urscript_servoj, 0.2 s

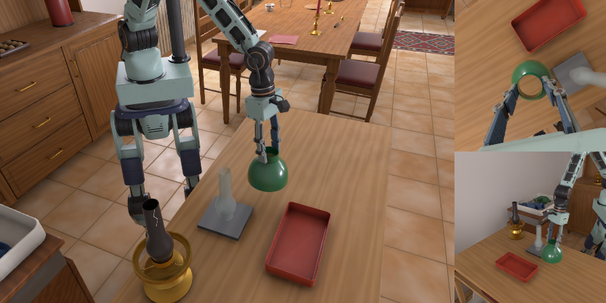R joints -21 37 23 103 -25 34 21, 455 338 968, 14 11 -98, 60 -80 0, 56. Torso joints 433. Camera 1181 65 1560, -78 16 -61, 21 98 -2
servoj([-0.3699, 0.6509, 0.3971, 1.7981, -0.4366, 0.5947, 0.3734])
rq_move(151)
set_torso([0.433])

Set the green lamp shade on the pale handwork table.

servoj([-0.4195, 0.7235, 0.3600, 1.8035, -0.4814, 0.5163, 0.3908])
rq_move(173)
